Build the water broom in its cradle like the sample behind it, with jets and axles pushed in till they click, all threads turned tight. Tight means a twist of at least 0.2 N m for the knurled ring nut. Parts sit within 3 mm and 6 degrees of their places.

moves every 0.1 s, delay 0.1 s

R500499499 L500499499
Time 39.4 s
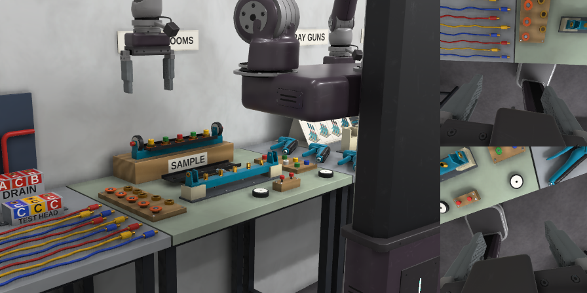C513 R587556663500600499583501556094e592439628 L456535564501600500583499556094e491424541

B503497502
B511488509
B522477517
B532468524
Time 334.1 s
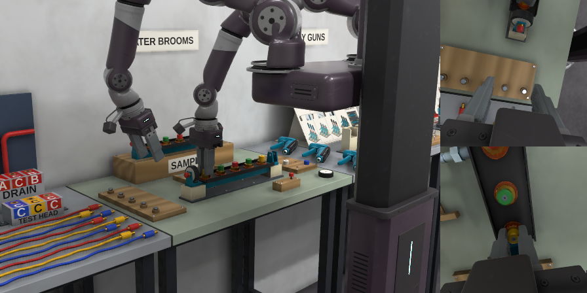C513 R487605627501600500568500427018e522487625 L449584595528593523570497429060e457466575

hold
hold
R502498499
hold
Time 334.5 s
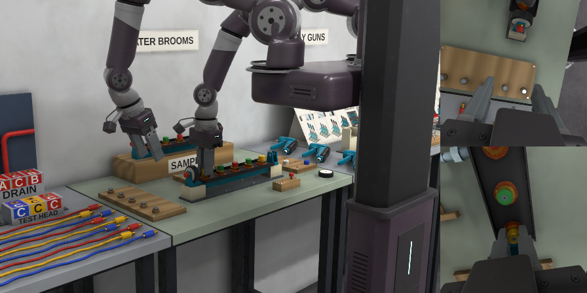C513 R487605627501600500568500427018e522487625 L450584595528593523570497429060e457465575

R502497499
hold
hold
R502499500
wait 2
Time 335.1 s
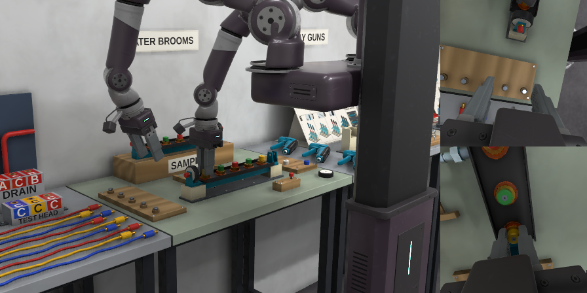C513 R487605627500600500568500427018e522487625 L450584595528593523570497429060e457465575

hold
R501499500
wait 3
R501499500500500500512
hold
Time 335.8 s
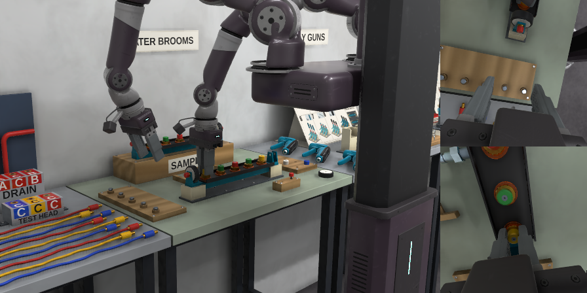C513 R487605627501600500568500427018e522487625 L450584595528593523570497429060e457465575

hold
hold
R502497500
R502488500
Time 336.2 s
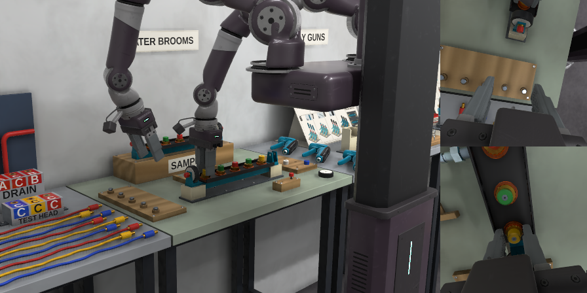C513 R487605627501600500568500427030e522487625 L450584595528593523570497429060e457465575

R504477501500501500535
R513469504500503497500
R525468510499507492500
R541479517498512486500
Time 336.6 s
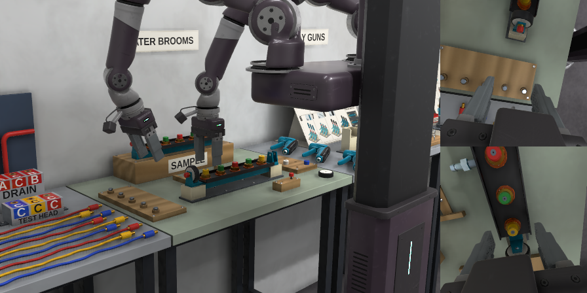C513 R492594629505600500565496424065e524476626 L450584595528593523570497428060e457466575

R553492523498517482500
R559499525499518480500
R558499525499518481500
R557499525500518485500
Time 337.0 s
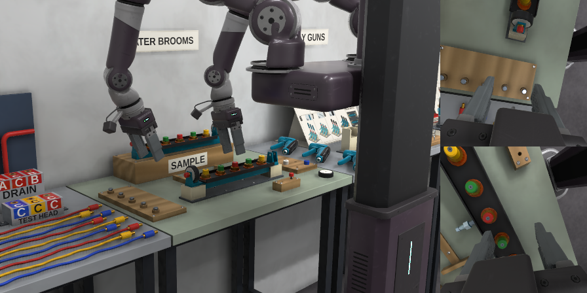C513 R514591638529595493541481411065e527474636 L450584595528593523570497429060e457466575

R556499526501519492500
R554500526504519503500
R552501527507519511500
R552501528508518514500
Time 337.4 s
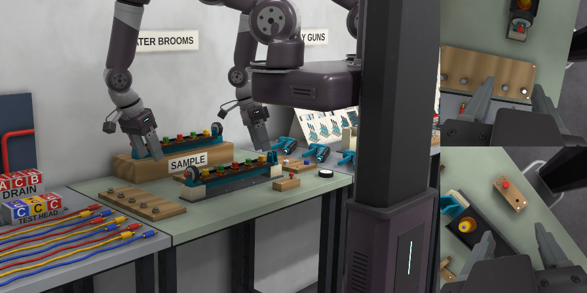C513 R535592649525596489516485403065e535468649 L450584595528593523570497428060e457466575

R551502528509518515500
R549505528509518519500
R547508527509518523500
R544511527509517526500
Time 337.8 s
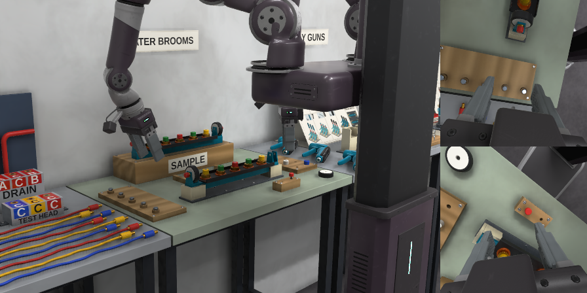C513 R555594660496600497492497400065e557467663 L450584595528593523570497428060e457466575

R542513527510516529500
R540514525511515531500
R538514524511514530500
R537514523511515530500
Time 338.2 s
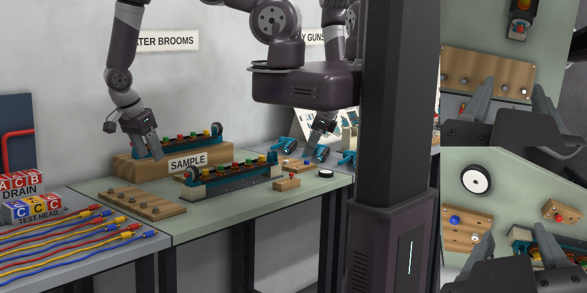C513 R571600671457589515471502404065e597481679 L450584595528593523570497429060e457466575

R537515522510515531500
R530516516508512525500
R519518508505506513500
R507514502
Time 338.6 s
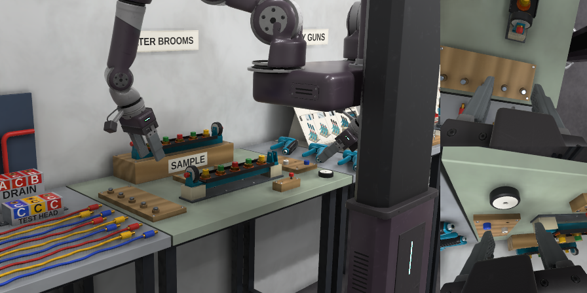C513 R582606678433567533455500411065e631501674 L450583595528593523570497429060e457466575

R501507500
hold
hold
hold
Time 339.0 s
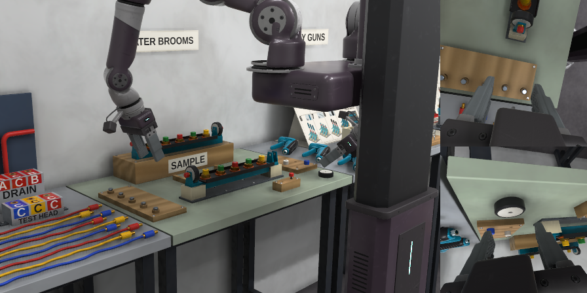C513 R582608679434567534455500411065e631503673 L450584595528593523570497429060e457466575

R500505500
R498511501
R498514501
R499515500
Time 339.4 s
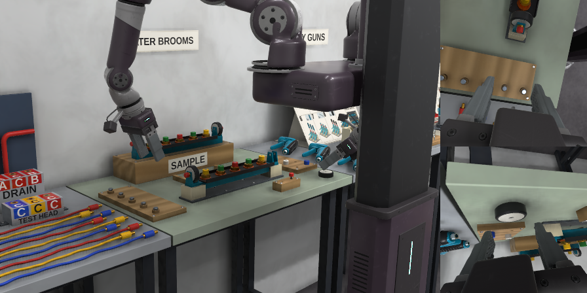C513 R582612679434567534455500411065e630507674 L450584595528593523570497429060e457466575

R500514499
R500511499
R500506499
hold
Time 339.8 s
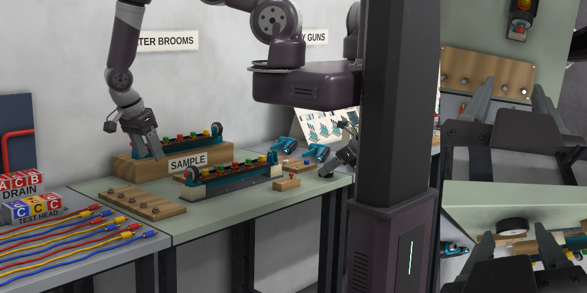C513 R582617679434567534455500411065e630512674 L450584595528593523570497429060e457466575

hold
R501499499500500500460
R501499499500500500460
R501499500500500500460
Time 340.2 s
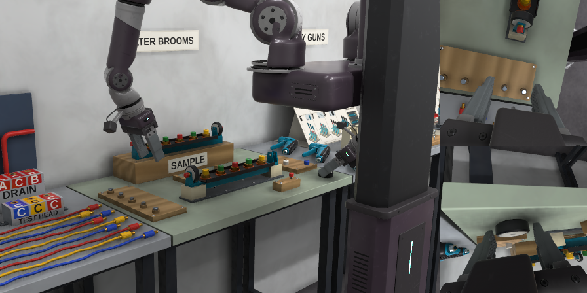C513 R582617679434567534455500411049e630512674 L450584595528593523570497429060e457466575

R500499500500500500490
R500499499500500500490
R501499499500500500490
hold
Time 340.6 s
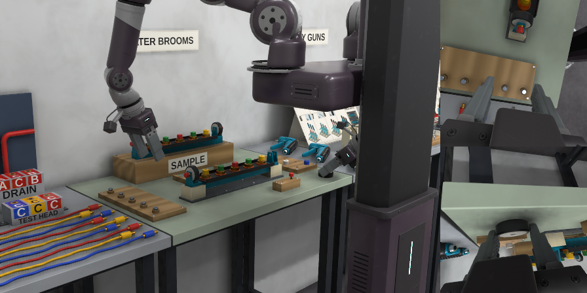C513 R582617679434567533455500411049e630512674 L450584595528593523570497429060e457466575

hold
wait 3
R500490499
R500480499
R497470499503496499500
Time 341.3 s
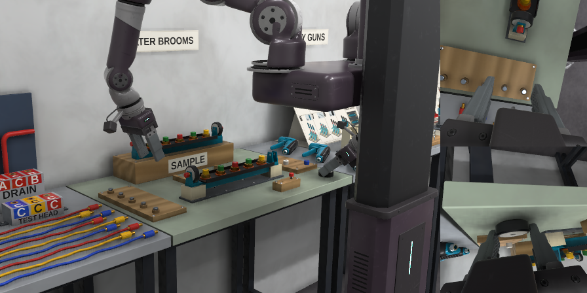C513 R582615679434567533455500411049e630508674 L450584595528593523570497429060e457466575

R494465499507490498500
R489470499514479496500
R486479499520468494500
R484485498524463493500
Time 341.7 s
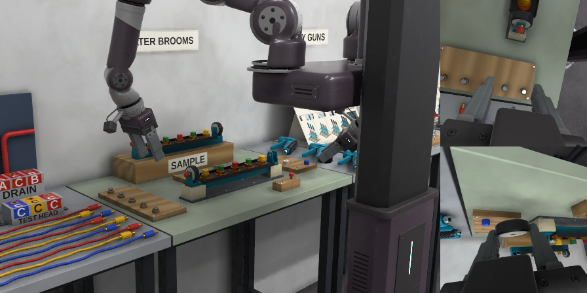C513 R579603679431566529475515404049e626496677 L450584595528593523570497429060e457466575

R484486499525462492500e478483503
R484487498525462492500
R484487498525462492500
R484488498525463492500
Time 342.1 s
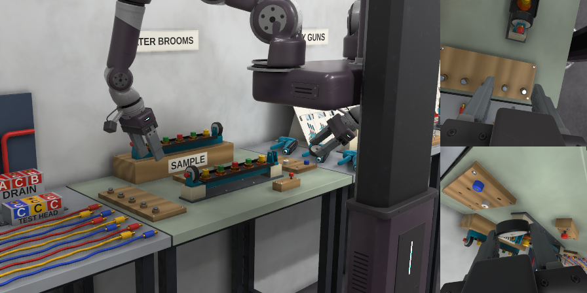C513 R572597679427567513530549418049e616489678 L450584595528593523570497429060e457466575

R484489499525463492500
R484490499525462492500
R484491499525462492500
R484492499525463492500
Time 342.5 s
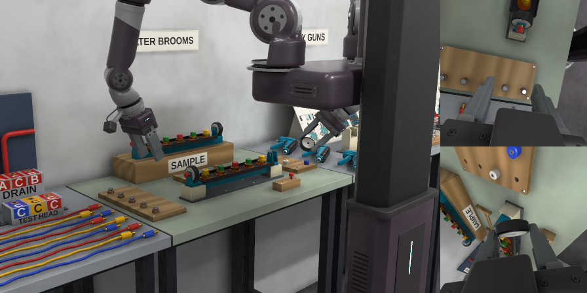C513 R565593679433574500570564468049e603481678 L450584595528593523570497429060e457466575

R484493500525463494500e473486490
R485493500523462501500e483494492 Le500501500
R485493499521461508500
R486494499520461511500
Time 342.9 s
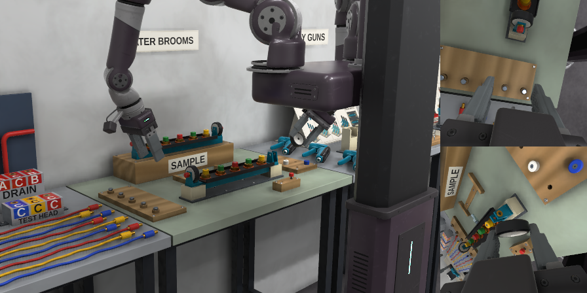C513 R558591678438578491572562532049e595478675 L450584595528593523570497428060e457466575

R486495499520460511500
R486496498520460511500
R485497497519460511500
R485497498519461511500
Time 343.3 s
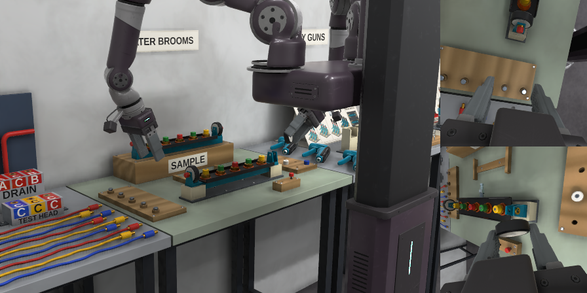C513 R552589678435572475528553580049e591481678 L450584595528593523570497429060e457466575

R486497498519461511500
R487498498520461511500e483506498 Le500500501
R487500498520461511500e482506497
R488501499518463511500e483506498 Le500501500
